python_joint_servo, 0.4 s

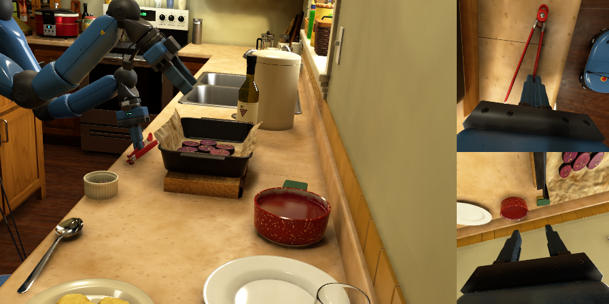R joints 2 59 78 5 -93 2, 808 -225 1226, 70 5 -71, 0 100 7, 50. L joints -8 23 99 11 -104 99, 597 105 939, 26 -22 -94, -96 3 -27, 3. Torso joints 672. Camera 1005 -1408 1478, -7 94 -33, 99 10 7
right.servo_j([0.038, 1.024, 1.367, 0.081, -1.619, 0.026])
right.gripper.move(0.050)
left.servo_j([-0.137, 0.393, 1.727, 0.184, -1.819, 1.723])
left.gripper.move(0.003)
torso.move(0.672)

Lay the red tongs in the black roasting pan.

right.servo_j([0.038, 1.024, 1.368, 0.081, -1.620, 0.027])
left.servo_j([-0.135, 0.395, 1.744, 0.185, -1.837, 1.724])
left.gripper.move(0.000)
